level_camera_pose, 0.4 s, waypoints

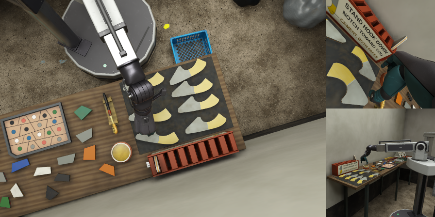R -73 1222 45, -20 98 0, 27 6 -96, 45, tips 15 4 122, 15 91 122, 6 36 86, -9 31 78, -18 32 70. Base. Camera 2144, 0 100 9, 100 0 0
R482806261480598500527506404045t500500500i500500500m500500500r500500500l500500500 B500500500

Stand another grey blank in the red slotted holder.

R469824274527596506520500402045t500501500i500501500l501499500
